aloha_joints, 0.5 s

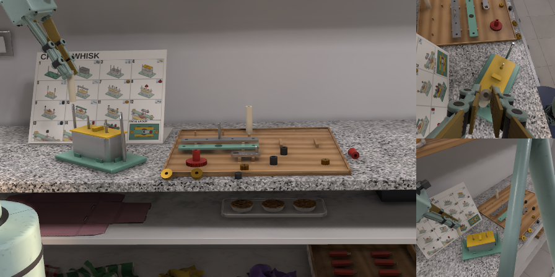R joints 31 17 116 -31 64 131, 411 -412 250, -41 -29 -87, -58 81 0, 18. Torso joints 49. Base. Camera -1131 209 492, 79 -55 -27, -58 -81 -3
[0.546, 0.289, 2.020, -0.533, 1.117, 2.282, 0.10, 0.049, 0.000, 0.000, 0.000]

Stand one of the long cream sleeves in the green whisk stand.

[0.544, 0.304, 2.026, -0.534, 1.112, 2.296, 0.00, 0.049, 0.000, 0.000, 0.000]
